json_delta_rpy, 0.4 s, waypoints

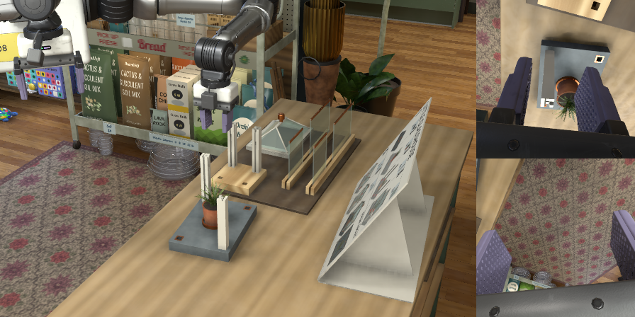R 516 50 390, 0 0 -100, 0 -100 0, 94. L 367 410 195, 0 0 -100, 63 77 1, 42. Base. Camera 1707 65 840, -85 25 -47, 29 96 -1

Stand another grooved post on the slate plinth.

{"right": {"position": {"x": 0.0, "y": 0.1, "z": 0.0}}, "left": {"position": {"x": -73.6, "y": 54.9, "z": -1.2}, "rotation": {"roll": -0.2, "pitch": 0.1, "yaw": -3.3}}, "base": {"forward": 0.2, "left": -0.2, "turn_left": 0.0}}
